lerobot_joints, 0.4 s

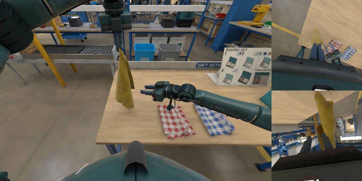R joints 58 50 -76 110 -117 19 6, 518 -49 187, 52 77 -38, -83 56 0, 36. L joints 113 11 -92 54 -74 103 -122, 559 73 393, 4 -1 -100, 22 -98 2, 3. Torso joints 423. Base. Head 0 43. Camera 112 0 556, 73 0 -68, 0 -100 0
{"right_j1.pos": 58.3, "right_j2.pos": 49.7, "right_j3.pos": -75.7, "right_j4.pos": 109.5, "right_j5.pos": -117.2, "right_j6.pos": 19.1, "right_j7.pos": 5.5, "right_grip.pos": 33, "left_j1.pos": 112.8, "left_j2.pos": 10.7, "left_j3.pos": -91.6, "left_j4.pos": 54.2, "left_j5.pos": -74.5, "left_j6.pos": 103.0, "left_j7.pos": -122.3, "left_grip.pos": 2, "t1.pos": 423.0, "forward.pos": 0.0, "left.pos": 0.0, "turn_left.pos": 0.0, "pan.pos": 0.0, "tilt.pos": 42.9}

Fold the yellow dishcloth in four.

{"right_j1.pos": 60.7, "right_j2.pos": 41.8, "right_j3.pos": -80.4, "right_j4.pos": 99.4, "right_j5.pos": -112.4, "right_j6.pos": 10.9, "right_j7.pos": -0.4, "right_grip.pos": 33, "left_j1.pos": 112.8, "left_j2.pos": 10.7, "left_j3.pos": -91.6, "left_j4.pos": 54.3, "left_j5.pos": -74.4, "left_j6.pos": 103.0, "left_j7.pos": -122.3, "left_grip.pos": 0, "t1.pos": 423.3, "forward.pos": 0.0, "left.pos": -0.1, "turn_left.pos": 0.0, "pan.pos": 0.1, "tilt.pos": 42.9}
